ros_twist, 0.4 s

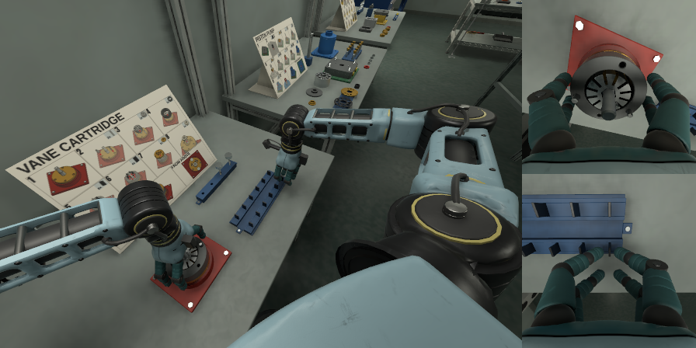R 421 -371 42, 0 0 -100, 41 -91 0, 13, tips 19 -15 131, 19 14 131, -19 14 131, -19 -14 131. L 354 3 74, 0 0 -100, 70 -72 0, 101, tips 19 59 131, 19 -58 132, -19 -59 132, -19 59 132. Base. Camera 116 -47 572, 53 -38 -76, -58 -81 0

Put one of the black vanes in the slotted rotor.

right_twist: {linear: {x: 0.001, y: -0.001, z: -0.012}, angular: {x: 0.00, y: 0.00, z: 0.00}}
right_gripper: {position: 0.013}
right_thumb: {thumb_x: 0.000, thumb_y: 0.000, thumb_z: 0.000}
right_index: {index_x: 0.000, index_y: 0.000, index_z: 0.000}
right_middle: {middle_x: 0.000, middle_y: 0.000, middle_z: 0.000}
right_ring: {ring_x: 0.000, ring_y: 0.000, ring_z: 0.000}
left_twist: {linear: {x: 0.000, y: 0.003, z: 0.097}, angular: {x: -0.01, y: -0.01, z: 0.00}}
left_gripper: {position: 0.112}
left_thumb: {thumb_x: -0.002, thumb_y: 0.001, thumb_z: 0.001}
left_index: {index_x: 0.000, index_y: 0.000, index_z: 0.000}
left_middle: {middle_x: 0.000, middle_y: 0.004, middle_z: 0.001}
left_ring: {ring_x: 0.000, ring_y: -0.002, ring_z: 0.000}
cmd_vel: {linear: {x: 0.000, y: 0.000}, angular: {z: 0.000}}
